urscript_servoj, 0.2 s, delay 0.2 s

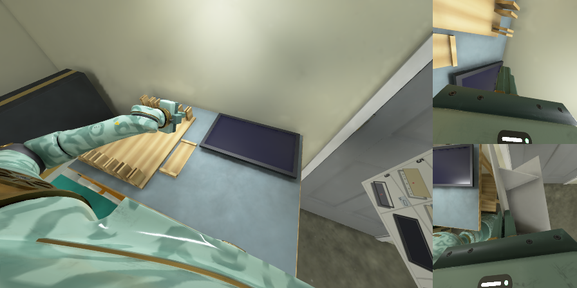R joints 44 124 -38 120 -75 71 -29, 324 -463 337, 38 19 -90, 26 -96 -9, 3. L joints 15 65 -27 126 35 -66 -15, 496 341 161, 83 1 -55, 55 1 83, 0. Torso joints 438. Base. Head 22 51. Camera 107 28 558, 58 24 -78, 37 -93 0
servoj([0.7602, 2.1624, -0.6585, 2.0970, -1.3034, 1.2350, -0.5081]) # right
rq_move(249) # right
servoj([0.2624, 1.1343, -0.4731, 2.1982, 0.6164, -1.1463, -0.2539]) # left
rq_move(255) # left
set_torso([0.438])
set_base([0.000, 0.000, 0.0000])
set_head([0.3840, 0.8917])

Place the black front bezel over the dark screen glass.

servoj([0.7833, 2.0697, -0.6296, 2.1134, -1.1505, 1.2903, -0.4208]) # right
rq_move(254) # right
servoj([0.2604, 1.1350, -0.4725, 2.1976, 0.6150, -1.1442, -0.2537]) # left
set_base([0.000, 0.000, 0.0002])
